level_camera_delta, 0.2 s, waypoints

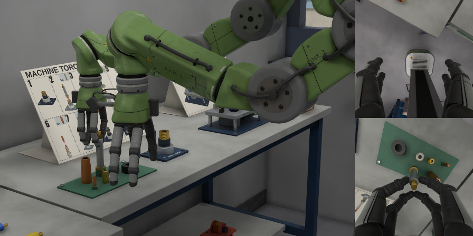R -233 457 1544, 0 100 0, -19 0 -98, 17, tips 18 -16 146, 18 17 146, -18 6 147, -18 -6 147. L -86 376 1088, 0 100 0, 21 0 98, 126, tips 18 74 147, 18 -74 147, -18 -74 147, -18 74 147. Base. Camera 1363, 0 25 97, 100 1 0

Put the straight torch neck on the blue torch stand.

R500500500500500500483t500523489i500468484m500470480r500530480 L500500500500500500500 B500500500
